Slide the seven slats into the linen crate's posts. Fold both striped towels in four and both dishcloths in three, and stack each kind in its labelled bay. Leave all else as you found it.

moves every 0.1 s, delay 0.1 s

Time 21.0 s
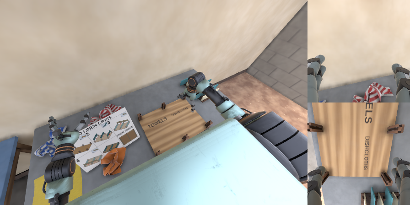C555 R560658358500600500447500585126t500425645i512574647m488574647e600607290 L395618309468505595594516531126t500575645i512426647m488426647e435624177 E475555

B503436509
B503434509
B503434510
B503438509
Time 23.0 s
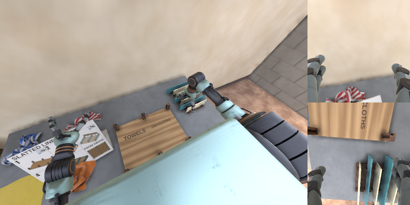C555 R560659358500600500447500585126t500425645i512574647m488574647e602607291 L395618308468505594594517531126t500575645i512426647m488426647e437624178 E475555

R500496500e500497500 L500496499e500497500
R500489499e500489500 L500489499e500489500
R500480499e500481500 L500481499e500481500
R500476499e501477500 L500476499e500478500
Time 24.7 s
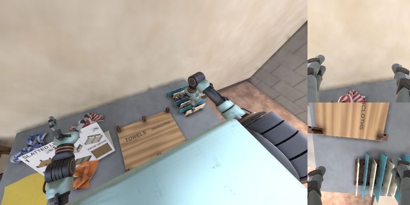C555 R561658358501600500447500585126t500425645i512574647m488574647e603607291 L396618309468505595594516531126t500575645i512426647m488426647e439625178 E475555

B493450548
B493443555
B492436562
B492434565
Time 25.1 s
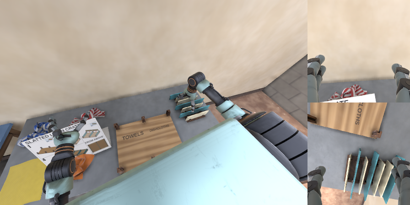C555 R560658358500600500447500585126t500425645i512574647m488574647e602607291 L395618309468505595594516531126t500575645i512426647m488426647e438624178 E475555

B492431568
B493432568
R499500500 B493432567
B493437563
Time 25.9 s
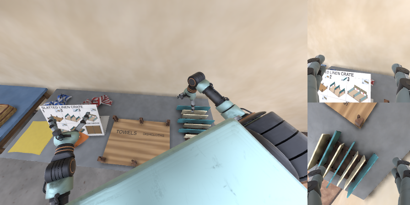C555 R560659358500600500447500585126t500425645i512574647m488574647e601607291 L395618308468505594593517531126t500575645i512426647m488426647e437624178 E475555

B496477524
B498487513
hold
hold
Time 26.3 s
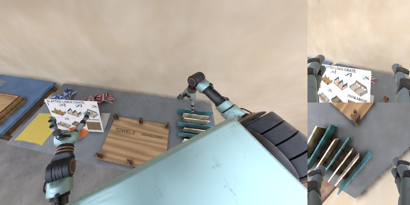C555 R559659358500600500447500585126t500425645i512574647m488574647e600607290 L395618308468505594593517531126t500575645i512426647m488426647e436624177 E475555

hold
hold
hold
R505504501500502500500t500504500i500496500m500496500
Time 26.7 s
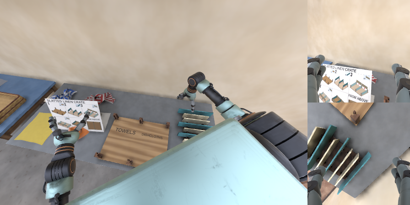C555 R560659358500600500447500585126t500425645i512574647m488574647e602607291 L395618309468505594594516531126t500575645i512426647m488426647e438624178 E475555

R508508502500504500500t500512500i500488500m500488500
R513513503500507500500t500512500
R519518505500510500500t500510499i500489499m500489499
R525523507500514500500t500507500i500489500m500489500
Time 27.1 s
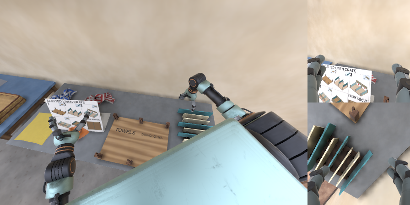C555 R563662359500600500452500588111t500435646i512563647m488563647e603607290 L395618308468505594594517531126t500575645i512426647m488426647e437624178 E475555

R529527508500516500500t500506500i500489500m500489500
R531529508500516500500t500506500i500488500m500488500
R531529508501516500500t500506500i500489500m500489500
R531529509501516500500t500507500i500488500m500488500
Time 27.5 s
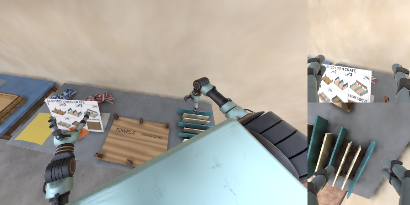C555 R574673363500600499471501596090t500443646i512550647m488550647e604606290 L395618308468505595594517531126t500575645i512426647m488426647e437624178 E475555

R530528508500516500500t500508500i500488500m500488500
R529528509500516500500t500509500i500488500m500488500
R529528509501516499500t500509500i500488500m500488500
R526525507501514499500t500509500i500488500m500488500
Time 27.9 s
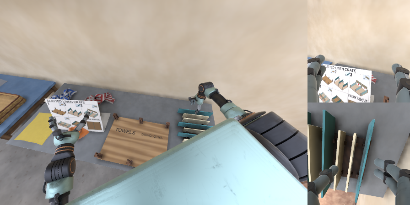C555 R587685367499600499495501600067t500452646i512536647m488536647e601607291 L395618308468505595594517531126t500575645i512426647m488426647e437624178 E475555

R522521506501511500500t500509500i500495500m500495500
R516516504501509500500t500512500i500494500m500494500
R511510503500506499500t500512500
R506504501500503499500t500512500
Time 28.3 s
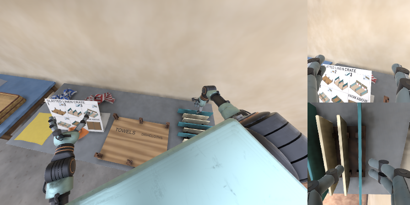C555 R597695369499600500513500599046t500464646i512527647m488527647e597608295 L395618308468505594594517531126t500575645i512426647m488426647e437624178 E475555

Rt500507498i500493498m500493498
Rt500503500i500499500m500499500
Rt500501500
hold
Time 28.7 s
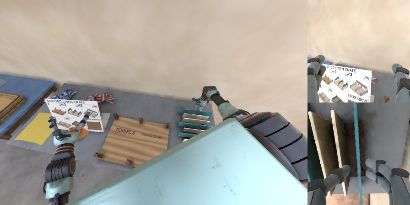C555 R598696370500600500515500599030t500475645i512521646m488521646e596608296 L395618308468505594594517531126t500575645i512426647m488426647e437624178 E475555

Rt500501500
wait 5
R499500499
hold
hold
R500499499
hold
Rt500504500i500496500m500496500
R499502500t500505500
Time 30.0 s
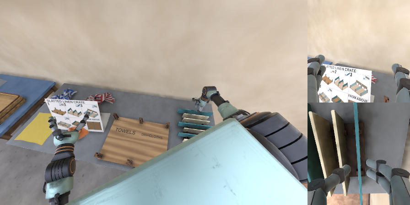C555 R598696370500600500515500599030t500476645i512523647m488523647e596609296 L395618308468505594594517531126t500575645i512426647m488426647e437624178 E475555

R499506500t500502499i500498499m500498499
R498510500t500511496i500491497m500491497
R498513500t500503499i500497499m500497499
R499514499t500508498i500493499m500493499
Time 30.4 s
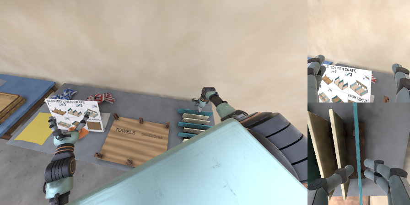C555 R598699370500600500515500599015t500484643i512516645m488516645e594609297 L395618308468505594594517531126t500575645i512426647m488426647e437624178 E475555

R499515499t500495502i500503501m500503501
R500515499t500496502i500503501m500503501
R500514499t500495502
R500511499i500502501m500502501
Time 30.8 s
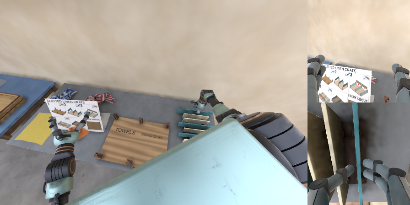C555 R598706370500600500515500599018t500482645i512517646m488517646e590611299 L395618308468505594594517531126t500575645i512426647m488426647e437624178 E475555

R499507500
R499504499
hold
hold
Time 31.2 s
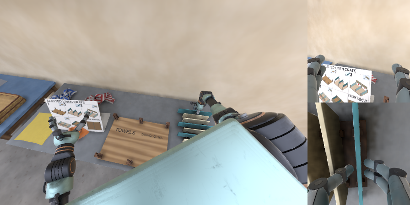C555 R597709370500600500515500599020t500481645i512518647m488518647e587611301 L395618308468505594594517531126t500575645i512426647m488426647e437624178 E475555

Rt500503500i500496500m500496500
Rt500504500i500495500m500495500
Rt500504500i500495500m500495500
Rt500504500i500495500m500495500
Rt500504500i500495500m500495500
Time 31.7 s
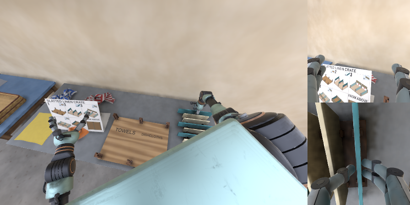C555 R597709370500600500515500599012t500485645i512513647m488513647e587611301 L395618308468505594594517531126t500575645i512426647m488426647e437624178 E475555

Rt500504500i500495500m500495500
Rt500504500i500495500m500495500
Rt500501500i500499500m500499500
Rt500511495i500491496m500491496
Rt500522488i500483491m500483491
R500500500t500529482i500478487m500477487
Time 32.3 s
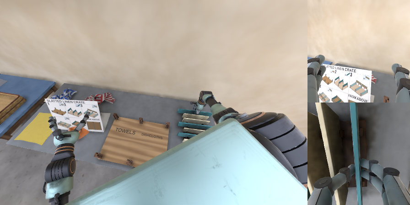C555 R597709370500600500515500599005t500488646i512509647m488509647e587611301 L395618308468505594594517531126t500575645i512426647m488426647e437624178 E475555

Rt500527483i500478488m500478488
Rt500527483m500478488
Rt500527484
hold
R500498499
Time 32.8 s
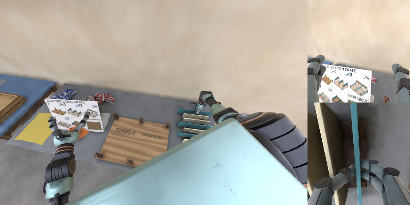C555 R597709370500600500515500599002t500490644i512508646m488508646e586611302 L395618308468505594594517531126t500575645i512426647m488426647e437624178 E475555

R500494499
R501489499
R501482499
R500476499500500501500
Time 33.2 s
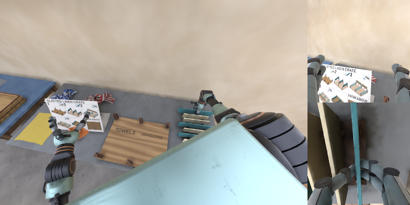C555 R598706370500600500515500599002t500490644i512508646m488508646e588611300 L395618308468505594594517531126t500575645i512426647m488426647e437624178 E475555

R500472499
R500473499
R500473499
R500474499
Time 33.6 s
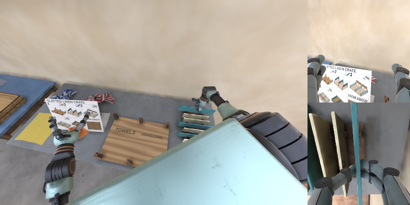C555 R598695370500600500515500599002t500490644i512508646m488508646e596609296 L395618308468505594594517531126t500575645i512426647m488426647e437624178 E475555

R499479499
R499486499
R499492499
hold
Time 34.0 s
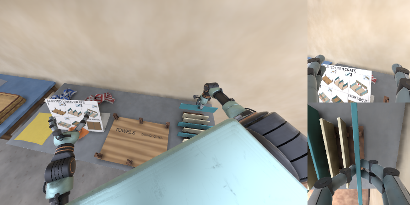C555 R597687370499600500515500599002t500490644i512508646m488508646e602605294 L395618308468505594594517531126t500575645i512426647m488426647e437624178 E475555

hold
R497497495500497500500
R493496489500495500500
R487494481501492500500
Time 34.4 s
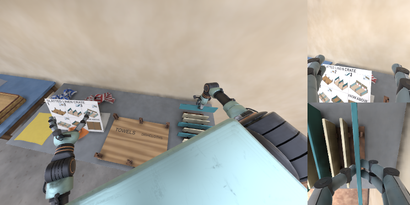C555 R597687368499600500512500599002t500490644i512508646m488508646e603605293 L395618308468505594594517531126t500575645i512426647m488426647e437624178 E475555

R481493475501489500500
R476493470500486499500
R472495466499484500500
R472497468499483500500
